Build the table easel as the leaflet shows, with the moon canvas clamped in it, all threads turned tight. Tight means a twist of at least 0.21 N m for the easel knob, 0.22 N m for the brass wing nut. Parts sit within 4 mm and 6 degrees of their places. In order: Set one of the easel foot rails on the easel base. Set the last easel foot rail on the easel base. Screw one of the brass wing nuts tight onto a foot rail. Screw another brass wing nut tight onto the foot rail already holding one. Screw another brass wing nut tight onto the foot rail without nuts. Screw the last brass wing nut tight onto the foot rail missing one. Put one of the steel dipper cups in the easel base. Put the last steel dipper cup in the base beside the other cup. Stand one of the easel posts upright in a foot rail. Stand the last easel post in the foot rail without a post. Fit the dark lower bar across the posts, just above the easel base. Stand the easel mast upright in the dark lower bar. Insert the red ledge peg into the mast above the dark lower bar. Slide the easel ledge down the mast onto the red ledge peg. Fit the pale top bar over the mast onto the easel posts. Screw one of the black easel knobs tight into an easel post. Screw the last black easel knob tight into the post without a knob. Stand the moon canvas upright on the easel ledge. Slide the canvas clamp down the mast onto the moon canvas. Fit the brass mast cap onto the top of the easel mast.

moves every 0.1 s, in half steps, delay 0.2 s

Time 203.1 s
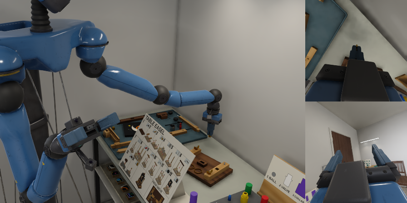C522 R476576418562441449436500423094e405678476 L591704640500600501584500446003e518634610

L512492379500494500500
L506494378500494500500
L504494377500494500500
L503492385498494499500
L502496400498494499500
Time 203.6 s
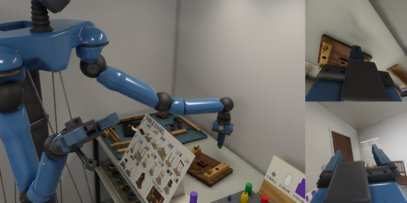C522 R476577418562441449436500423094e405678476 L599702604500600501587500451003e519638594

L503502429499496502500
L502510455499498502500
L500514480
L500514496
L499510502
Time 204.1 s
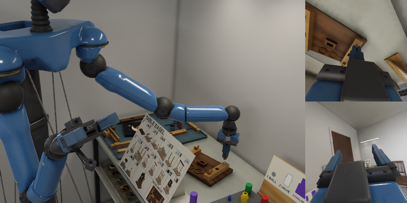C522 R476577418562441449436500423094e405678476 L599702581500600500589501455003e520638582

hold
hold
L500498500
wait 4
L500500500
L502502501
L500504500
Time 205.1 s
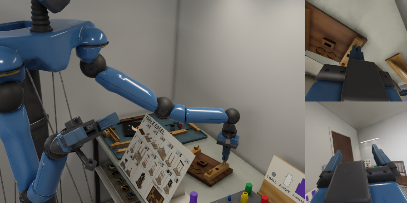C522 R476576419562441449436500423094e405678476 L599704580500600500589500455003e520638582

L500506500
L500508500
L500506500
L499506502
L499508502
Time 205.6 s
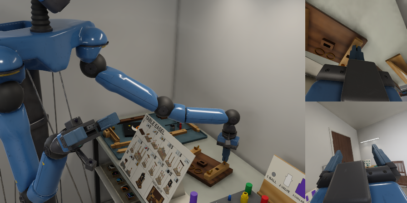C522 R476576419562441449436500423094e405678476 L600706580500600500589500455003e520637582

L500508500
L500506500
hold
hold
hold
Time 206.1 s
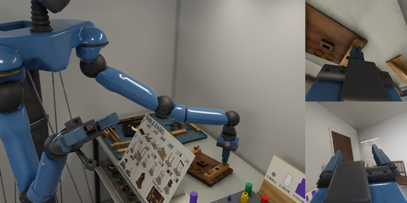C522 R476576419562441449436500423094e405678476 L600708580500600500589500455003e521636582

L500504500500544500500
L500502500500590500500
L501502498500606500500
L499502497500606500500
L498502499500606500500
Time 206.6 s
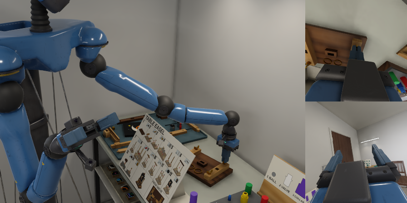C522 R476576418562441449436500423094e405678476 L600708580500600500562500422003e521636582

L498502499500608500500
L498502499500608500500
L498500499500606500500
L498500499500606500500
L498500499500606500500
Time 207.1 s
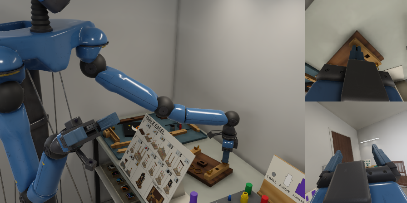C522 R476576418562441449436500423094e405678476 L600708580500600500466500406003e520637582

L498500499500606500500
L498500499499606502500
L498500499499606502500
L498500499500606500500
L500500500500606500500
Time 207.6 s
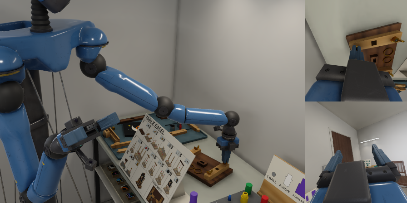C522 R476576419562441449436500423094e405678476 L599708580500600500402500479003e520637582

L500500500500608500500
L499500502500608500500
L500500500500606500500
L500500500500606500500
L500500500500598500500
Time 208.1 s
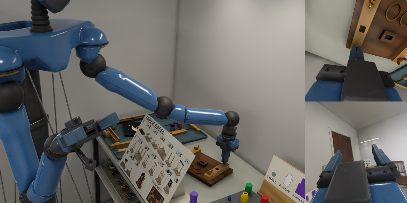C522 R476576418562441449436500423094e405678476 L599708580500600500431500572003e520637582

L500500500500562500500
hold
hold
hold
L500500500500500500537
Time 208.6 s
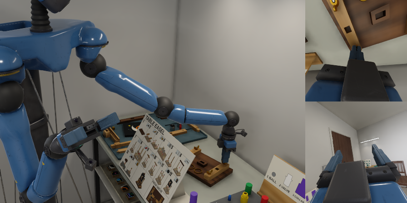C522 R476576419562441449436500423094e405678476 L599708580500600500481500598003e520638582

hold
hold
hold
hold
hold
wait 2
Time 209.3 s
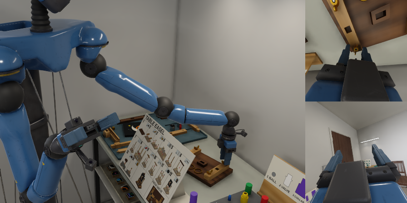C522 R476577418562441449436500423094e405678476 L599708580500600500481500598040e520638582

L500500500500474500500
L500500500500430500500
L500498500500402500500
L500498500500392500500
L500498500500390500500
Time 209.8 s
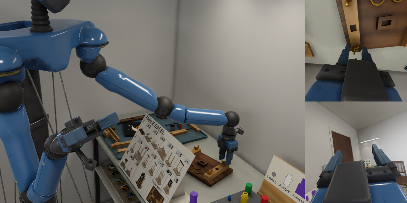C522 R476576418562441449436500423094e405678476 L599708580500600500449500586040e520637582

L500500500500390500500
L500500500500390500500
L500500500500390500500
L500498500500390500500
L500498500500392500500
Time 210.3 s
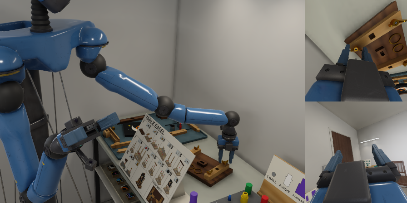C522 R476576419562441449436500423094e405678476 L600708580500600500400500498040e521637582

L497500501500392500500
L497500501500390500500
L500500500500390500500
L502498501500390500500
L500498500502390501500
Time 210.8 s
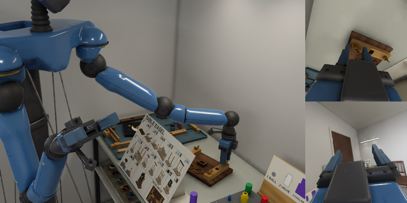C522 R476576419562441449436500423094e405678476 L599708580500600500451500413040e520637582

L500498500502390501500
L500500500500392500500
L499500502500392500500
L497500501500390500500
L498500499501390498500
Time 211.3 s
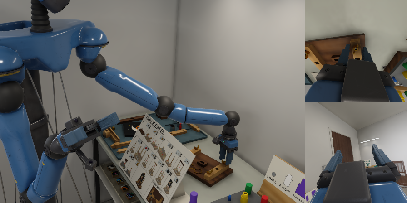C522 R476576418562441449436500423094e405678476 L600708580500600500551500414040e521636582

L500500500501390498500
L500498500500390500500
L500498500500390500500
L500500500500390500500
L500500500500390500500
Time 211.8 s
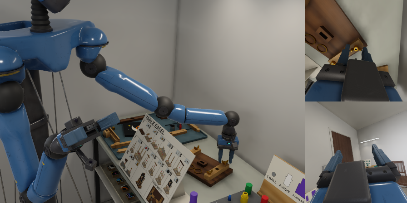C522 R476576418562441449436500423094e405678476 L599708580500600500600500501040e520637582

L500498500500390500500
L500498500500392500500
L500500500500392500500
L500500500500416500500
L498500499500460500500
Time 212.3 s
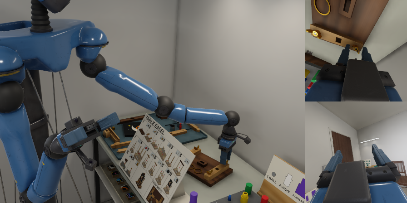C522 R476576419562441449436500423094e405678476 L600708580500600500549500587040e521637582

L498500499500490500500
hold
L500498500
L500498500500500500460
hold
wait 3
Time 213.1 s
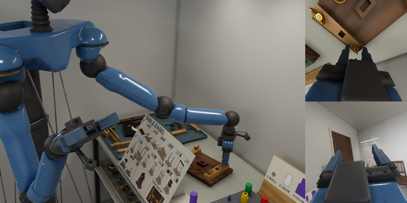C522 R476576418562441449436500423094e405678476 L599708580500600499522501597040e520637582

hold
hold
hold
L500500500500526500500
L500500500500570500500
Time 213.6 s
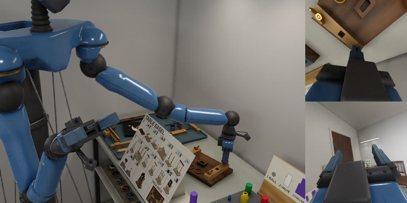C522 R476576419562441449436500423094e405678476 L599708580500600500522501597003e521637582

L500500500500600500500
L500500500500608500500
L500500500500608500500
L500500500500610500500
L500500500500610500500
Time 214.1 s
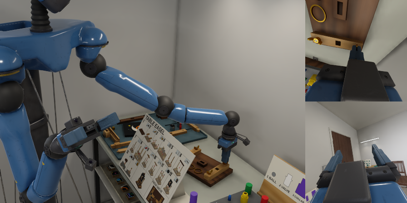C522 R476576419562441449436500423094e405678476 L599708580500600500578500563003e521637582

L500500500500610500500
L500498500500610500500
L500498500500610500500
L500498500499610502500
L500498500499610502500
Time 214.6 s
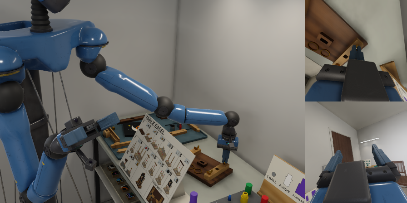C522 R476576419562441449436500423094e405678476 L599708580500600501593500464003e520637582

L500498500500610500500
L500498500498610499500
L500498500499610502500
L500498500500610500500
L500498500500610500500
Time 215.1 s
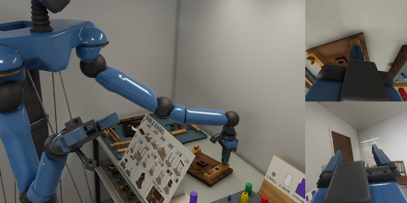C522 R476576419562441449436500423094e405678476 L599708580500600500516500401003e520638582

L500498500500610500500
L500498500500610500500
L500498500500610500500
L500498500500610500500
L500498500500608500500
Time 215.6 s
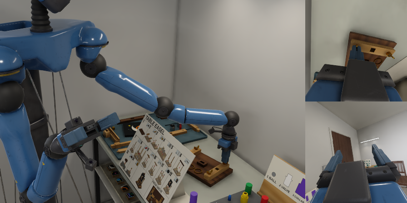C522 R476576419562441449436500423094e405678476 L599708580500600500422500437003e520637582

L500498500500610500500
L500498500500610500500
L500498500500610500500
L500500500500610500500
L500498500500610500500
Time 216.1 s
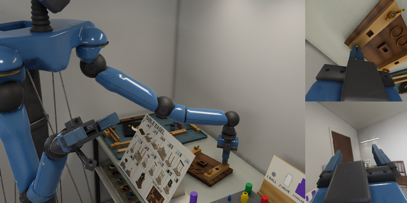C522 R476576419562441449436500423094e405678476 L599708580500600500407500536003e520637582

L500498500500610500500
L500498500500586500500
L500498500500540500500
hold
hold
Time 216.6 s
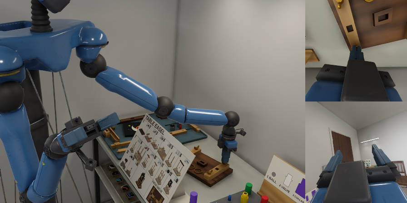C522 R476576419562441449436500423094e405678476 L599708580500600500477500597003e520637582

L500498500500500500537
hold
hold
hold
hold
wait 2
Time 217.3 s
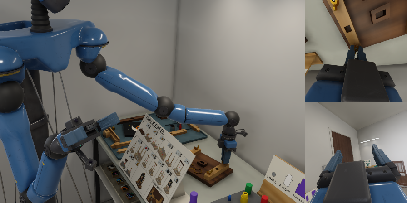C522 R476576419562441449436500423094e405678476 L600708580500600500481500598013e520637582

hold
L498500499500492500500
L500500500500454500500
L500500500500414500500
L500498500500394500500
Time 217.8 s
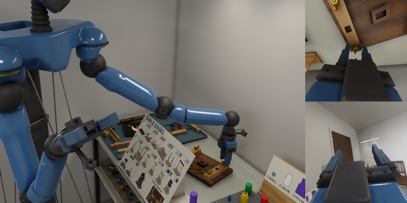C522 R476576419562441449436500423094e405678476 L599708580500600500479500598040e520637582

L497500501500390500500
L499500502500390500500
L500500500500390500500
L500498500500390500500
L498500499500392500500
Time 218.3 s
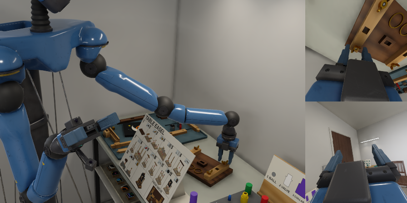C522 R476576418562441449436500423094e405678476 L599708580500600500408500540040e520637582

L500500500500392500500
L500498500500390500500
L500498500500390500500
L498500499500390500500
L500500500500390500500
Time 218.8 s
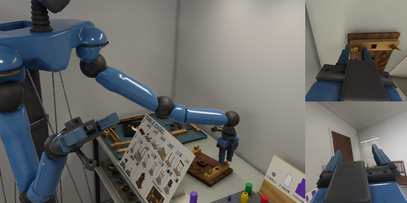C522 R476576418562441449436500423094e405678476 L600708580500600500420500441040e520637582

L500500500502390501500
L500498500502390501500
L500498500500390500500
L499500502501392498500
L499500502501392498500
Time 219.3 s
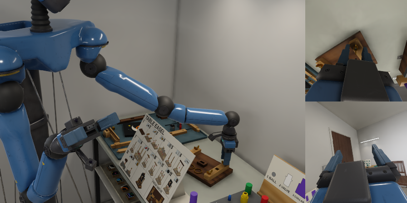C522 R476576419562441449436500423094e405678476 L600708580500600500512500401040e521637582

L498500499500390500500
L500498500500390500500
L500498500500390500500
L500500500500390500500
L500500500500390500500
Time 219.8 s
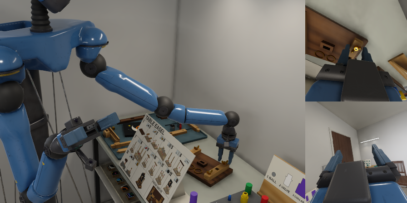C522 R476576419562441449436500423094e405678476 L599708580500600500592500460040e520637582

L500498500500392500500
L500498500501392498500
L500500500501390498500
L498500499500390500500
L500498500500398500500
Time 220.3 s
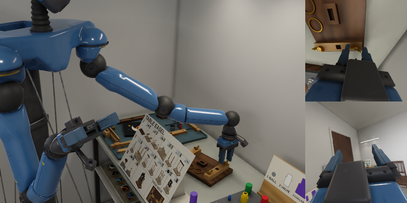C522 R476576419562441449436500423094e405678476 L600708580500600500581500559040e520637582

L500500500500436500500
hold
hold
hold
L500498500500500500460
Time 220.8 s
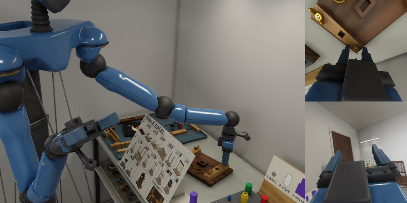C522 R476576419562441449436500423094e405678476 L599708580500600500523500597040e520637582

hold
hold
hold
hold
hold
hold
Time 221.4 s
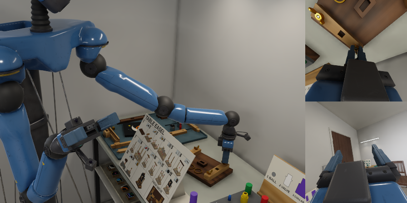C522 R476576419562441449436500423094e405678476 L600708580500600500523500597005e521637582

hold
L498500499500526500500
L498500499500570500500
L500500500500598500500
L500500500500608500500
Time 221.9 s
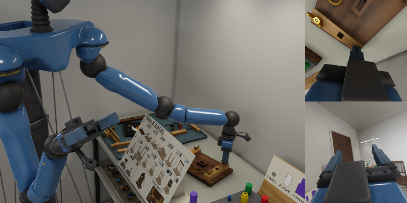C522 R476576419562441449436500423094e405678476 L600708580500600500538500593003e520637582

L500500500500610500500
L500500500500610500500
L500500500499610502500
L500500500499610502500
L500500500500610500500
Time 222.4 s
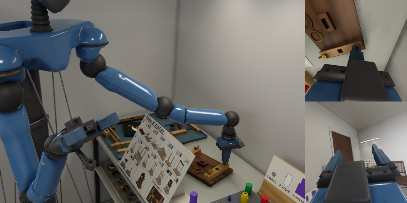C522 R476576419562441449436500423094e405678476 L599708580500600500599500516003e520637582

L500500500500610500500
L500500500500610500500
L500500500500610500500
L500500500500610500500
L500500500500610500500
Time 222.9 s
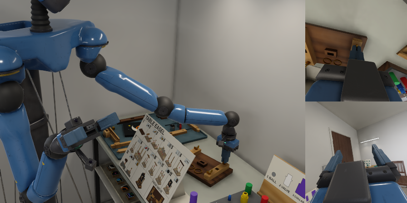C522 R476576419562441449436500423094e405678476 L599708580500600500563500422003e520637582

L500500500499610502500
L500500500499610502500
L500500500500610500500
L500500500500610500500
L500500500500610500500
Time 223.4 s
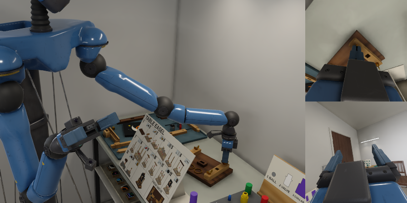C522 R476576419562441449436500423094e405678476 L599708580500600500464500407003e520637582

L500500500500610500500
L500500500500610500500
L500500500499610502500
L500500500499610502500
L500500500500610500500
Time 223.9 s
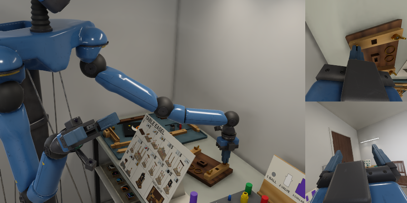C522 R476576419562441449436500423094e405678476 L599708580500600500403500475003e520638582

L500500500500610500500
L498500499500610500500
L498500499498610499500
L498500499500610500500
L498500499500584500500
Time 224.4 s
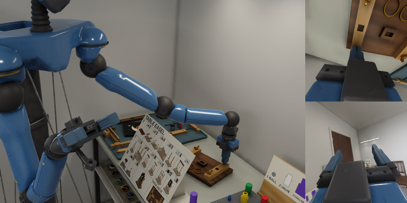C522 R476576419562441449436500423094e405678476 L599708580500600500430500571003e520637582

L498500499500540500500
hold
hold
L498500499499500502537
hold
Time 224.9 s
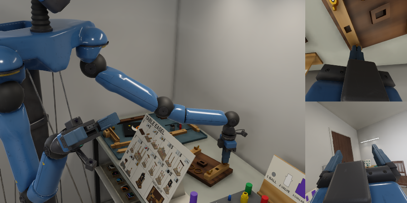C522 R476576419562441449436500423094e406678476 L600708580500600500482500598003e520637582

L498500499500498500500
hold
hold
hold
hold
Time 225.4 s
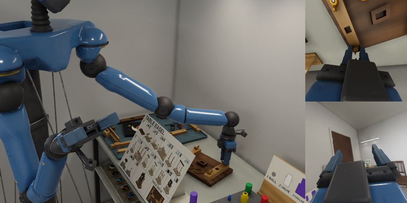C522 R476576419562441449436500423094e405678476 L599708580500600500482500598025e520637582

hold
L502500501500492500500
L500500500500454500500
L499498502500414500500
L497500501500394500500
L500500500500390500500
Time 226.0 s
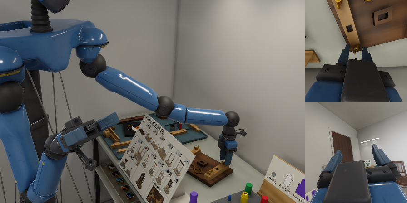C522 R476576419562441449436500423094e405678476 L600708580500600500474500597040e521637582

L500500500500390500500
L500498500500390500500
L498500499500390500500
L500498500500390500500
L500498500500392500500
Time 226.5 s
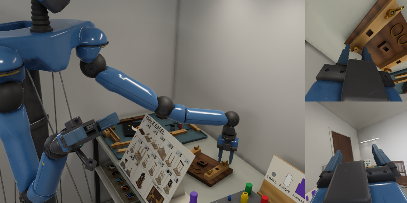C522 R476576419562441449436500423094e405678476 L599708580500600500402500520040e520637582

L500498500500392500500
L500500500500390500500
L500500500500390500500
L500498500500390500500
L500498500500390500500
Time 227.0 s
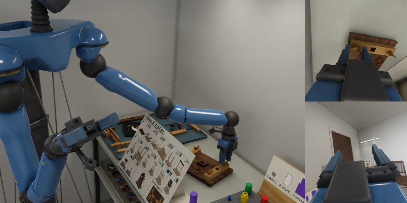C522 R476576419562441449436500423094e405678476 L599708580500600500434500425040e520637582

L500500500500390500500
L500500500500390500500
L500498500500392500500
L499498502500390500500
L497500501500390500500
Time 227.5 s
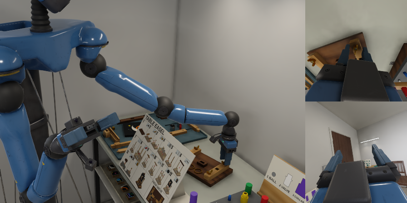C522 R476576419562441449436500423094e405678476 L600708580500600500532500405040e520637582

L498500499500390500500
L500500500500390500500
L500498500500390500500
L500498500500390500500
L500500500500392500500
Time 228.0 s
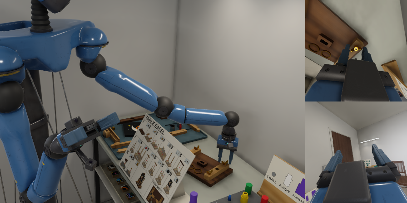C522 R476576419562441449436500423094e405678476 L599708580500600500595500470040e520637582

L500500500500392500500
L500500500500390500500
L500500500500390500500
L500500500500398500500
L499500502500436500500
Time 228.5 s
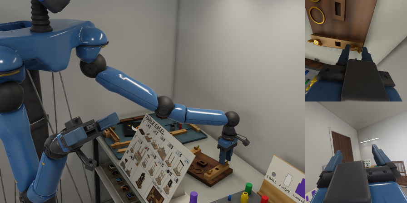C522 R476576419562441449436500423094e405678476 L600708580500600500566500575040e521637582

hold
L498498499
hold
hold
L500500500500500500460
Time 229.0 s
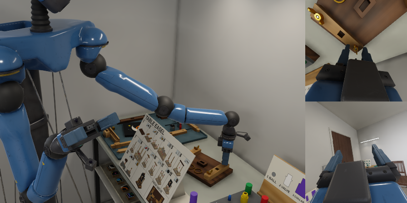C522 R476576419562441449436500423094e405678476 L600708580500600500523500597040e520637582

hold
hold
hold
hold
hold
hold
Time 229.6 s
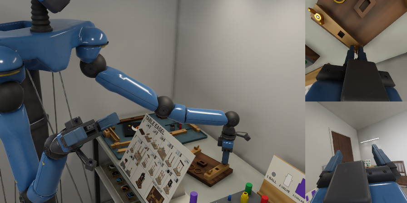C522 R476576419562441449436500423094e405678476 L599708580500600500523500597008e521637582

hold
L500500500500508500500
L500500500500546500500
L500500500500588500500
L500500500500606500500
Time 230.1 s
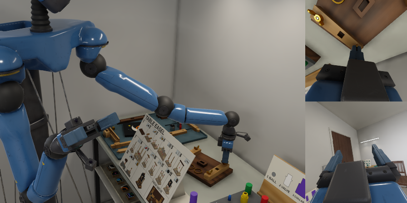C522 R476576419562441449436500423094e405678476 L599708580500600500526500597003e521637582

L500500500500608500500
L500500500500610500500
L500500500500610500500
L500500500500610500500
L500500500500610500500
